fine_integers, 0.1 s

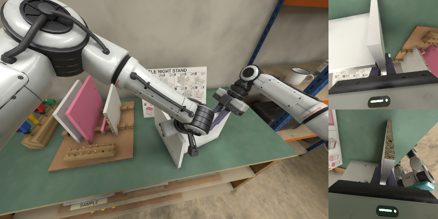R 517 -159 153, -26 42 -87, -86 -52 1, 15. L 492 27 164, 53 32 -78, -51 86 0, 15. Base. Head 6 43. Camera 152 8 586, 72 7 -69, 10 -100 0
51710,-15853,15289,-24499,13878,6583,1486,49154,2674,16437,-6598,23965,2327,1488,0,0,0,996,7577

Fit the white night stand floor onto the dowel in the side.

50770,-13749,15376,-24606,13430,6878,0,49766,1613,16334,-7045,23802,2360,0,-1,3,5,996,7577
